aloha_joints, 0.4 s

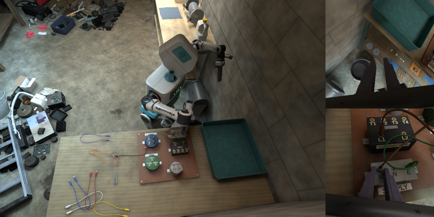R joints 113 3 -123 122 -90 88 -6, 350 -149 58, 28 -53 -80, -89 -46 0, 20. L joints 100 104 -67 124 -64 84 30, 354 365 272, 44 -36 -82, -1 -92 40, 20. Torso joints 376. Base. Camera 494 -768 1411, -27 44 -86, 80 59 6
[1.746, 1.818, -1.174, 2.162, -1.110, 1.467, 0.529, 0.16, 1.965, 0.057, -2.152, 2.127, -1.563, 1.542, -0.105, 0.15, 0.376, 0.000, 0.000, 0.000]

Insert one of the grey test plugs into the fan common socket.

[1.746, 1.818, -1.174, 2.162, -1.110, 1.467, 0.528, 0.16, 2.017, 0.022, -2.055, 2.117, -1.463, 1.601, -0.104, 0.15, 0.376, 0.000, 0.000, 0.000]
